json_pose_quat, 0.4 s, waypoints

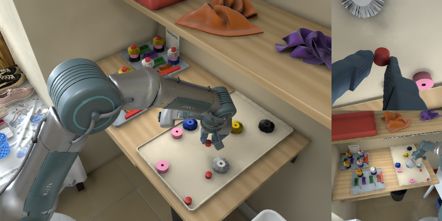R 635 -2 65, 17 26 -95, -75 66 5, 20. Base. Camera 155 -412 816, 43 57 -70, 79 -61 -1
{"arm": {"position": [0.635, -0.002, 0.065], "rotation": [0.135, -0.400, 0.902, 0.086], "gripper": 0.020}, "base": [0.000, 0.000, 0.000]}

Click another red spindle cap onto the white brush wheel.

{"arm": {"position": [0.633, 0.097, 0.103], "rotation": [0.134, -0.378, 0.912, 0.083], "gripper": 0.000}}
